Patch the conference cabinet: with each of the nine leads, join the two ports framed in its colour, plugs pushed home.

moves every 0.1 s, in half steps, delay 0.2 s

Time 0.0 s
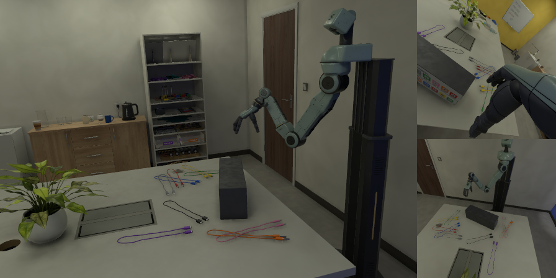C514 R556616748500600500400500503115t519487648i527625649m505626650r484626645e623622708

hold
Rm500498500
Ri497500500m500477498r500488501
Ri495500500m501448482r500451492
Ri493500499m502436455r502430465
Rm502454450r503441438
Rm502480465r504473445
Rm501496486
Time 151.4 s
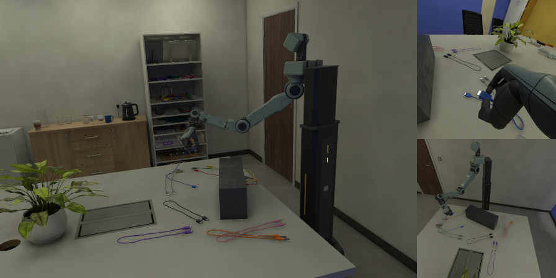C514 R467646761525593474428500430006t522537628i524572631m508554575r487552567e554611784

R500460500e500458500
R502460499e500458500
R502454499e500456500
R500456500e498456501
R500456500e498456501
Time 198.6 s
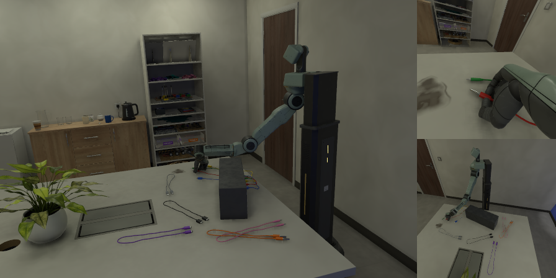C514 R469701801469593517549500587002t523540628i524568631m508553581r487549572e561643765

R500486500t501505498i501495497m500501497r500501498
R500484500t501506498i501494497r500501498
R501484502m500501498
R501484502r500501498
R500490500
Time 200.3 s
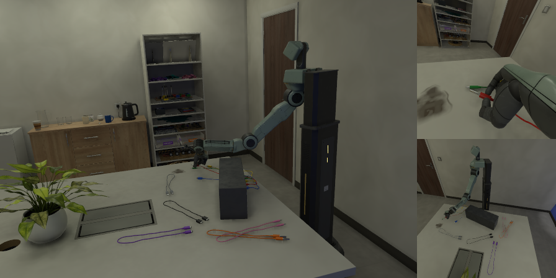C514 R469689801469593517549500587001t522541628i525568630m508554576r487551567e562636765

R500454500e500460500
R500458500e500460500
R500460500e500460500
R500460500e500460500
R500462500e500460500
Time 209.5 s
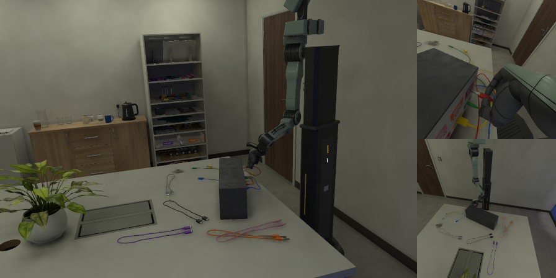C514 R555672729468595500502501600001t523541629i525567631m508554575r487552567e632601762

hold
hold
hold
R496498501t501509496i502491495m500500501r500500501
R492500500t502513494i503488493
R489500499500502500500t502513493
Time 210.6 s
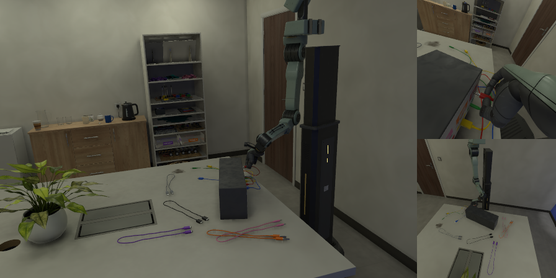C514 R552672729468595500504502600000t521542628i525567631m508554576r487552568e630600760

R490500501500502500500t506528482i506473480
R487500500
R484500501
R482500501
R481500499
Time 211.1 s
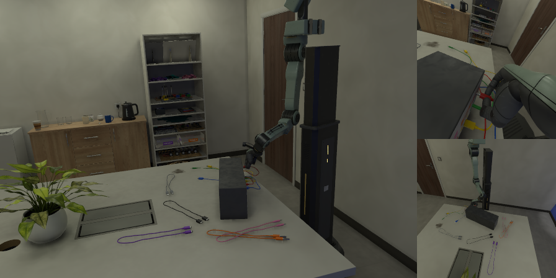C514 R551672729467595501506501600000t521542628i525567631m508554576r487552567e628600759

R479500500
R477500501
R480500502498500499500
R484500501
R486500502
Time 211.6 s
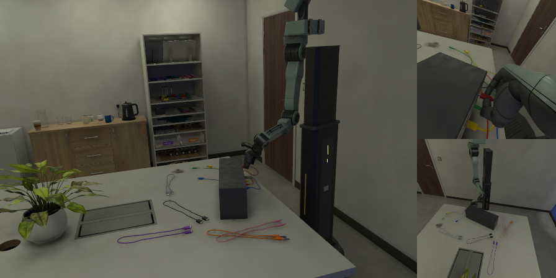C514 R548672729468595500506502600000t521542628i525567631m508554576r487552567e627600758

R486500502500500500500
hold
hold
R486500502
hold
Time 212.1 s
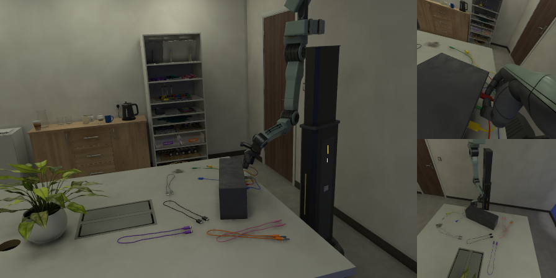C514 R548672729468595501506502600000t521542628i525567631m508554576r487552567e627600758

R484500503
R486500502
R492500500
R498500501t504522487i504479485
R500500500t501508497i501492496
R499498498t500499500i499500500
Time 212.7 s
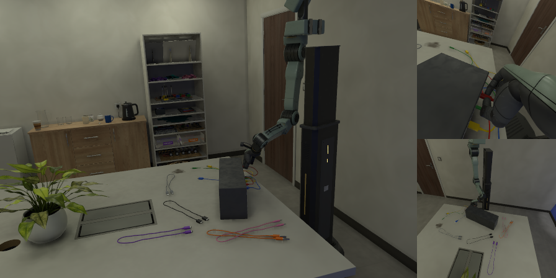C514 R548672729467595500506502600000t521542628i525567631m508554576r487552567e627600758

R503490497
R511478495500498500500i500499500
R524458489500494500500i500499499
R532442482500486500500t500498500i500502499m500500501r500500501
R534446480500478500500t500495500i499508499m500499506r500498505
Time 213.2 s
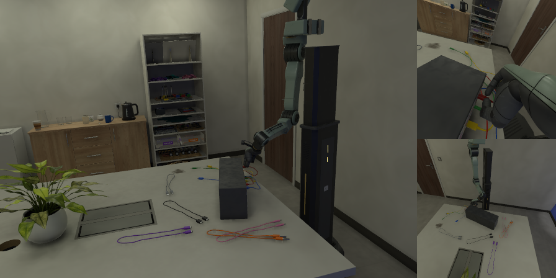C514 R551667728467595500504502600000t521541628i524567632m508554576r487552567e629600760

R531460478501470502500t501492500i499510499m500498509r500499506
R527468477501464502500t501493500i499509499m500498509r500499506
R522474477501462502500m500500507r500499506
R521476479501464502500t501499500i500502500r500499505
R522478481501464502500r500498505
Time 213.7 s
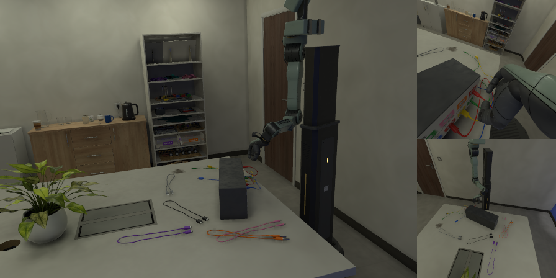C514 R559655720468594489472501596014t522533628i523579630m508552588r487550576e637601769

R520480482501462502500m500500501r500499503
R520482482501462502500m500500501
R521482479498464501500
R523482479498464501500
R523482479499468502500
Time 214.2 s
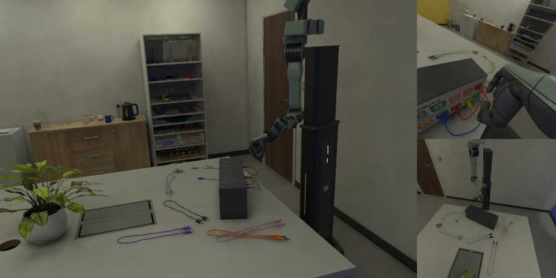C514 R565649714472594479440500580014t523533628i523579630m508552589r487548580e642600779

R523484479499472502500
R518490482498478501500
R511494486498486501500
R507498494
hold
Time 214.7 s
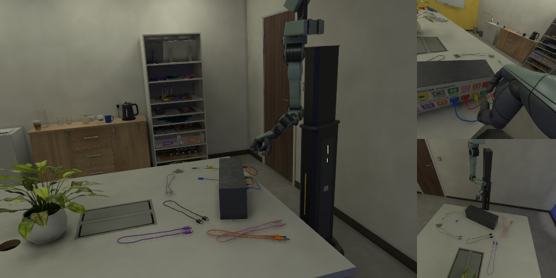C514 R570646709476593473425500567014t523533628i523579630m508552589r487548580e644599786

R500500500
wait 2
B494500498
B485500495
B474500490
B465500486
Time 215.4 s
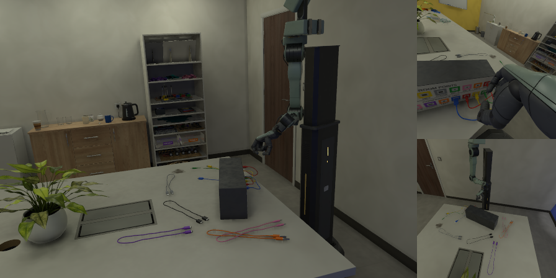C514 R571646708476593473426501567014t523533628i523579630m508552589r487548580e646599784

B457501483
B451501481
B446501481
B443501481
B442501479
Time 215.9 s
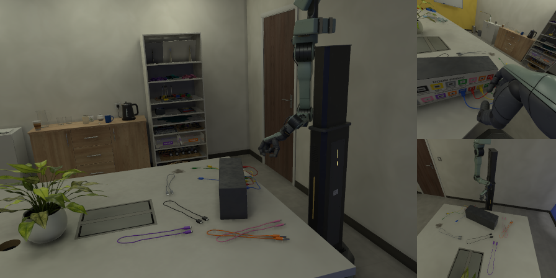C514 R582646694474593474430500571014t523533628i523579630m508552589r487548580e662599763

B444501480
B447501481
B453501483
B460501485
B468501489
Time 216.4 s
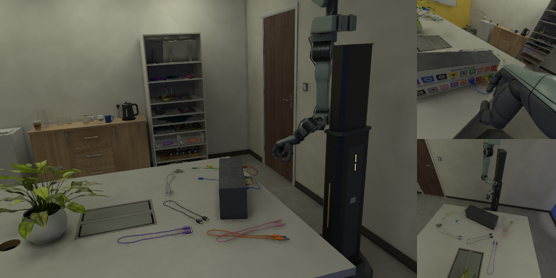C514 R595646673472593477435500576014t523533628i523579630m508552589r487548580e680599737

B478500493
B489500497
hold
hold
hold
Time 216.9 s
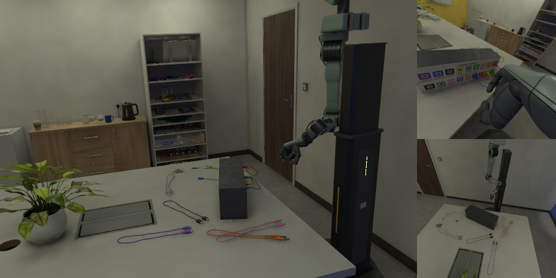C514 R600646664472593478438500578014t523533628i523579630m508552589r487548580e686599728

hold
hold
hold
hold
hold
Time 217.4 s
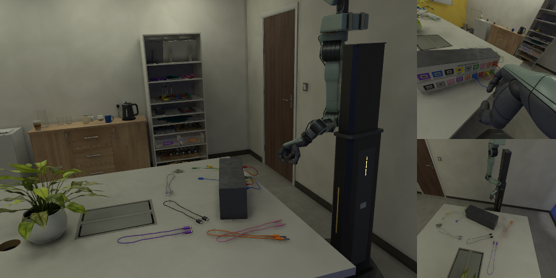C514 R600646665472593477438500578014t523533628i523579630m508552589r487548580e686599728

R495494491500496500500i500501500
R491486478500492500500
R483476463500486500500
R474468449500478500500
R470466440500470500500
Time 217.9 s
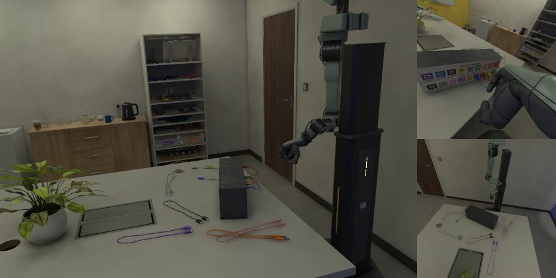C514 R597643660473593476433500574014t523533628i523580630m508552589r487548580e684599726

R468466441500466500500
R470468442500466500500
R473472445498466501500
R474474449498466501500
R475476451499466502500
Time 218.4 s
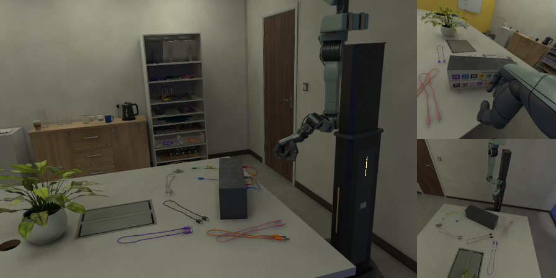C514 R589634644482593469413500550014t523533628i523580630m508552589r487548580e679601717

R476480453499464502500
R476480453500464500500
R476482455500466500500
R478482454498466501500
R479482456498466501500
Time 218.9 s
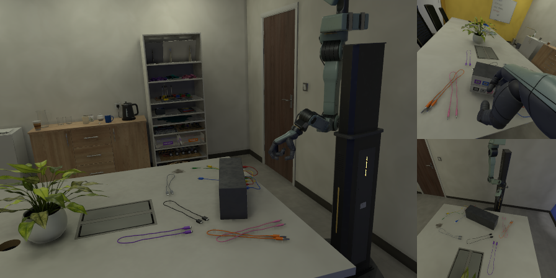C514 R583628630494593465402500518014t523533628i523580630m508552589r487548580e673601710

R477484459500466500500
R477486457500466500500
R477486457498466501500
R479488456498464501500
R479488456500466500500
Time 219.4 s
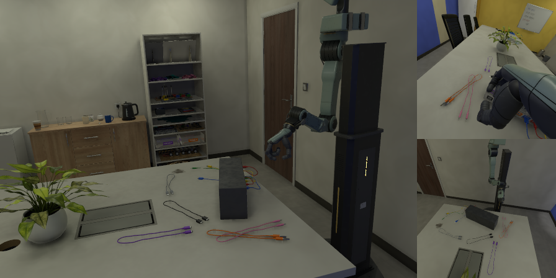C514 R577624618505593465401500485014t523533628i523580630m508552589r487548580e664600702

R477488457500466500500
R476488455498466501500
R478488454498466501500
R478488452500466500500
R475490451500466500500
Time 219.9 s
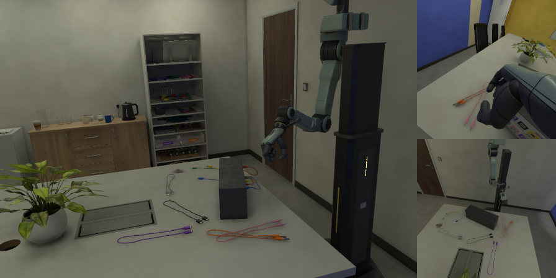C514 R571621605517593468412500453014t523533628i523580630m508552589r487548580e651596692

R475492451500466500500
R474492449498466501500
R473490445498466501500
R472492441500466500500
R472494440500468500500
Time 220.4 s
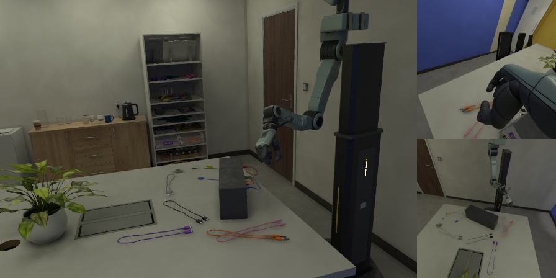C514 R565619591526593476433500426014t523533628i523580630m508552589r487548580e633587681

R472496441498472501500
R475498445498476501500
R481500456501482502500
R484500467501488502500
R492500481
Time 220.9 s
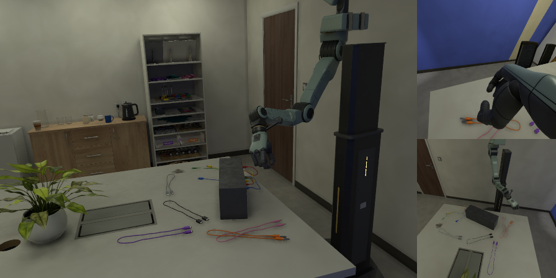C514 R558618577532593483453500412014t523533628i523580630m508552589r487548580e617571667

hold
R500500500
R500500500500500500500
R500500500
hold
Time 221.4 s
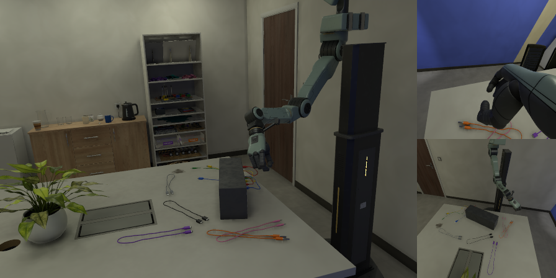C514 R557618574532593484457500410014t523533628i523580630m508552589r487548580e615568665

R500502500
R500508500e501510502
R501516502e501520502
R501524502e501528502
R500532500e500534500
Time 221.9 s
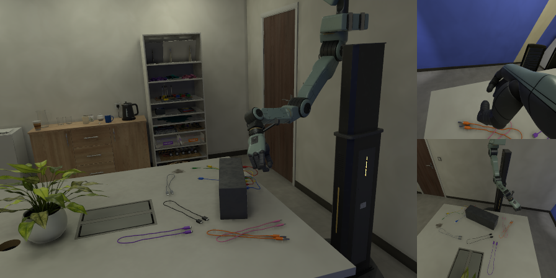C514 R557619574532593484457500410014t523533628i523580630m508552589r487548580e615570665

R500540500e500540500
R500546500e500542500
R500554500e500542500
R500550500e500542500
R500542500e501542502
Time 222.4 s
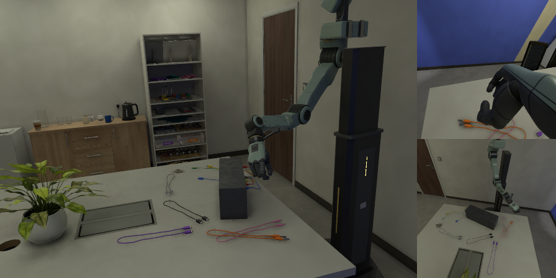C514 R557630574532593484457500410014t523533628i523580630m508552589r487548580e615580665

R500538500e501542502
R502540499e501542502
R502540499e501542502
R500540500e500542500
R500542500e501542502
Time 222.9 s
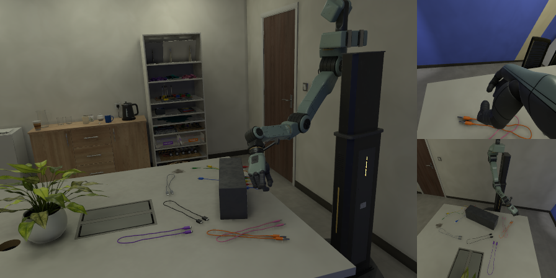C514 R557644574532593484457500410014t523533628i523580630m508552589r487548580e615592665

R500540500e501542502
R500540500e501542502
R500544500e501542502
R500542500e501542502
R500540500e501542502
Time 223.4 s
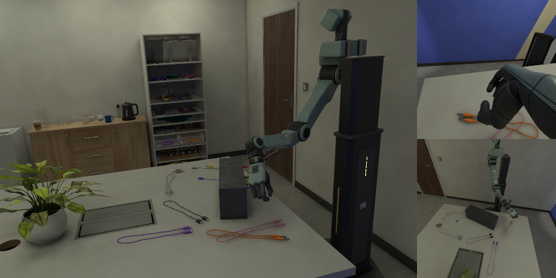C514 R557655574532593484457500410014t523533628i523580630m508552589r487548580e615604665

R500540500e501542502
R501538502e501542502
R501538502e501542502
R500540500e500542500
R500544500e500542500
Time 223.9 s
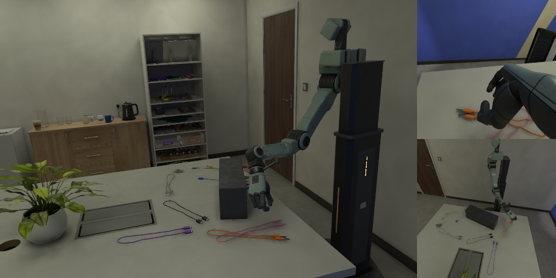C514 R557666574532593484457500410014t523533628i523580630m508552589r487548580e615616665

R500542500e500542500
R500540500e501542502
R500540500e501542502
R502542499e501542502
R502542499e501542502
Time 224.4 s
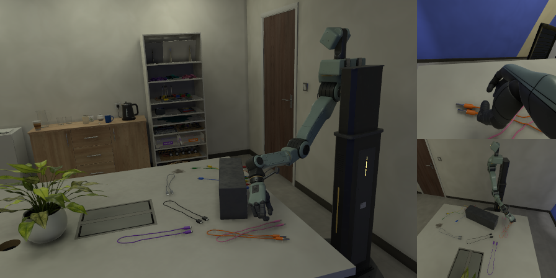C514 R556679574532593484457500410014t523533628i523580630m508552589r487548580e615627665

R500538500e500542500
R500530500e500542500
R500522500e500534500
R501514502e501518502
hold
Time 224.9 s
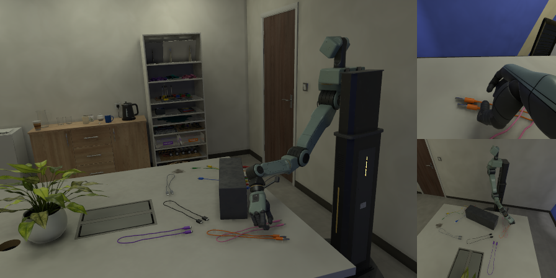C514 R557688574532593484457500410014t523533628i523580630m508552589r487548580e615639665

hold
R500502500
hold
hold
R511504495t500501500i500499500
R526506490500498500500t500505500i500495500
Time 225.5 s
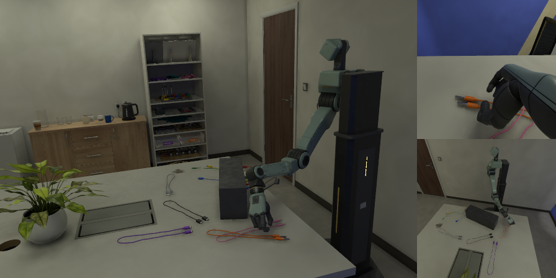C514 R557689574532593484457500410014t523533628i523580630m508552589r487548580e615639665

R547512484500496500500
R564516477500494500500i500496500
R569518473i500498500
R567518474t500499500i500500501
R551524483t500502498i501494498m500500499r500500499
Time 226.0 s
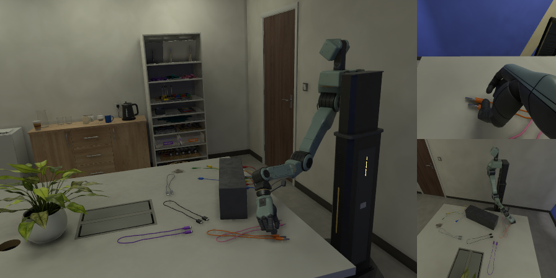C514 R568692570533593485460500409007t523538628i524575630m508552589r487548580e623645664

R529530491t500499500i500499500m500500501r499500500
R508532498t500501500i500498499m499500500r499500500
R492526500t500500501i500502501m500500501r500500501
R482516503
R478504504
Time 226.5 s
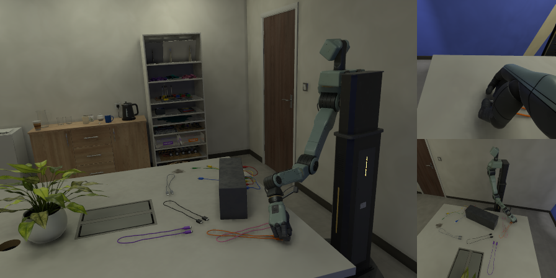C514 R577700566533593486460500409005t523538628i524573630m508552589r486548580e627647665

R478500504
R478500504
R478500504
R479500506
R479502506t499499501
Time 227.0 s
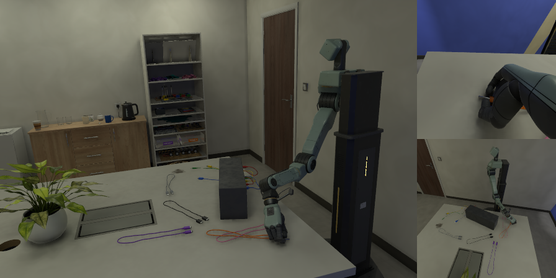C514 R571700567533593485460500408005t523539628i524574631m508552590r487548580e623644664

R478502504
R482502503
R488504503t498499501
Rt498499501
Rt498499501
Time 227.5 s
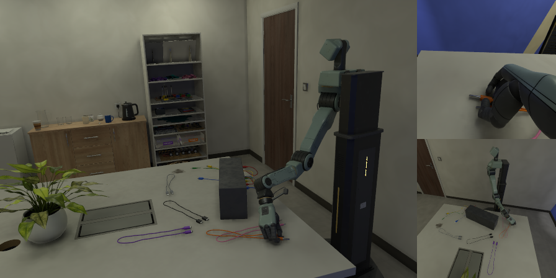C514 R566700568533593485459500409005t523539628i524574631m508552590r487548580e619641663

Rt498499501
hold
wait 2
R501504502498498501500
R501502502
R500502500500500500500t499501500i500498500
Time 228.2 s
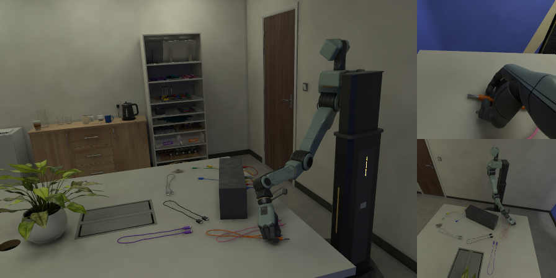C514 R565700568533593485460499408006t522539629i524574631m508552590r487548580e619641663

Rt500505500i500495500
hold
Rt500504500i501495500
Rt499499500i500499500
R501502502t500501498i501497498m500500498r500500498
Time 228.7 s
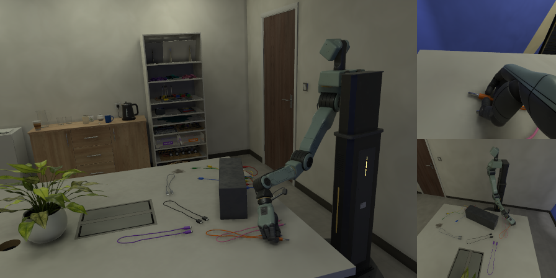C514 R565700568533593485460500408000t523542629i524570631m508552590r487548580e619641663

Rt500504497i501495496m500499496r500500496
R500502500t500506497i501494496
Rt500505498i501495497m500500496r500500496
Rm500500496r500500497
R500502500t500506498i501494498m500500496r500500497
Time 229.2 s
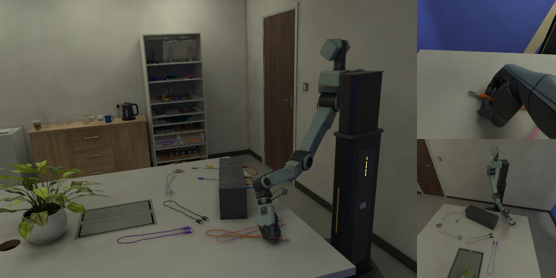C514 R565700569533593485460500408000t523542628i525569630m508552586r487548576e619641663

Rt500507497i501493497m500500496r500501497
Rm500500496r500501497
Rt500507497i501492496m500500496r500501497
Rm500500497r500501497
Rt500509496i502491495m500501498r500501497
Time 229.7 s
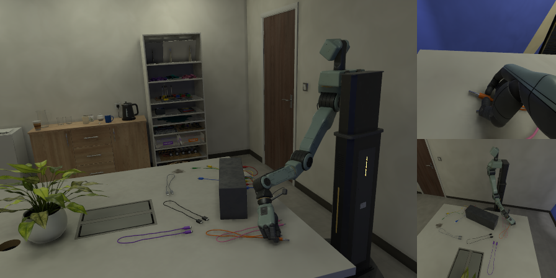C514 R565700568533593485460500408000t523542628i524569631m508552579r487550571e619641663

R502500499t500513494i502487493r500501498
R502498499m500502499r500501499
R500496500t500512495i502488494m500501499r500501499
Rt500508497i502492496m500501499
Rt500506497i502493496
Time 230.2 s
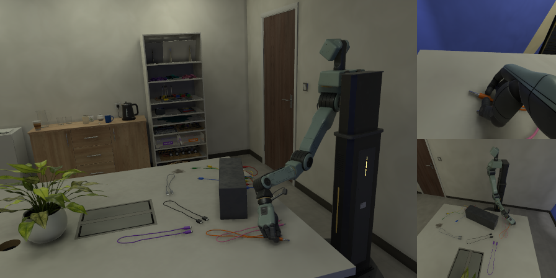C514 R565700568533593485460500408000t523542629i524569631m508554576r486551568e619641663

Ri501493496
hold
hold
R500494500e500494500
R500480500e500482500
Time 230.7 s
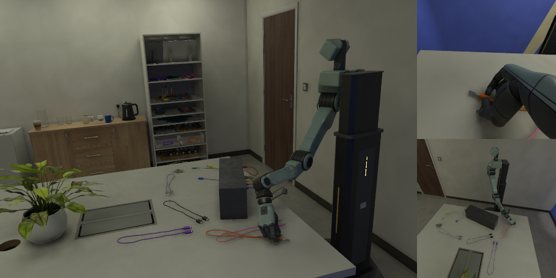C514 R565700568533593485460500408000t523542629i524569631m508554576r486552567e619641663

R500468500e500468500
R501458502e501462502
R502448501e501460502
R500450500e500458500
R500458500e500458500
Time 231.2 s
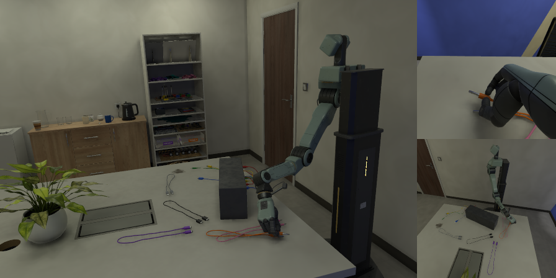C514 R565688569533593485460499408000t523542629i524569631m508554576r486552567e619633663

R500462500e500458500
R500456500e500458500
R500456500e500458500
R500460500e500458500
R500460500e500460500
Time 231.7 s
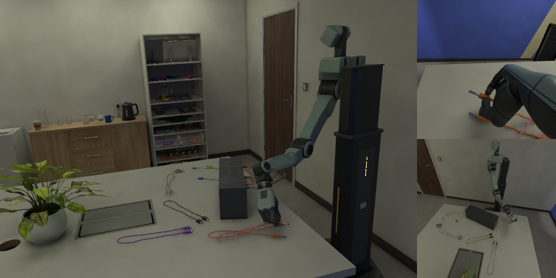C514 R565677569533593485460500408000t523542629i524569631m508554576r486552567e619621663

R500460500e500460500
R500460500e500460500
R502462499e500460500
R502466499e500460500
R501476502e500462500
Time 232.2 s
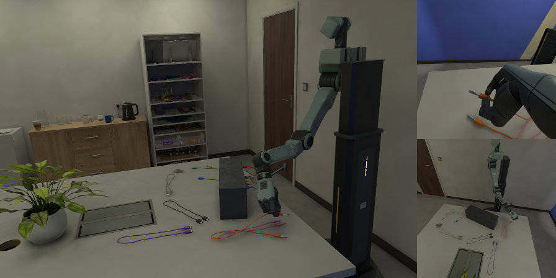C514 R565666568533593485460500408000t523542629i524569631m508554576r486552567e619610663

R500488500
R500498500
hold
hold
hold
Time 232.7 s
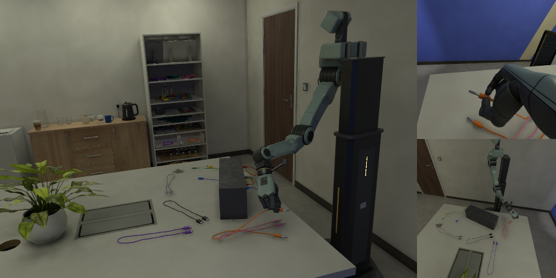C514 R565664568533593485460500408000t523542629i524569631m508554576r486552567e619605663

R509492508
R516484518
R528474531
R538466543t500507496
R543464554t500509496i502491495
R543462562t500510495i502490494
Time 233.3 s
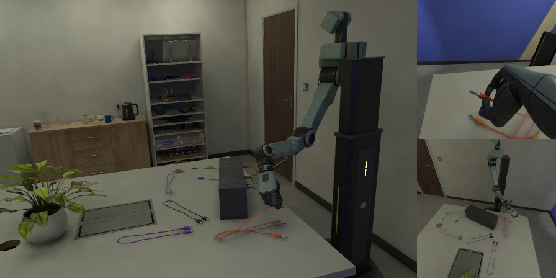C514 R571659575532594485460499409000t523542629i524569631m508554576r486552567e626613669

R542464571t501512494i503488493
R539466582t501513493
R534472594501500498500i502487492
R528482600501502496500t501513493
R518492603498508494500
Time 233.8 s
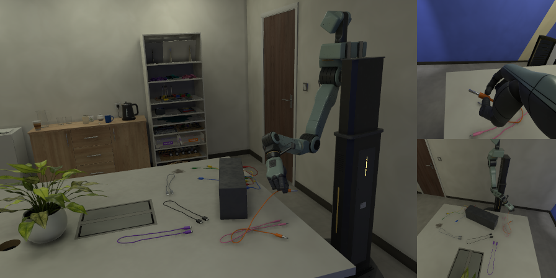C514 R581650593531594484459499409000t523542629i526569631m508554576r486552567e637625683

R509500606498514494500
R503508601500520492500
R498512584500528492500
R497514566498534494500
R494516550499536496500
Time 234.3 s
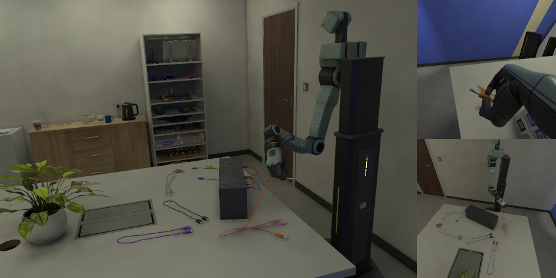C514 R584649621533592478447499415000t522542629i524569631m508554576r486552567e650632699

R495514541499536496500
R496512537499536498500
R495514533500536500500t501512494i502488493
R495514531502536499500t501510495i502489494
R496514530502536499500t501509496i502491495
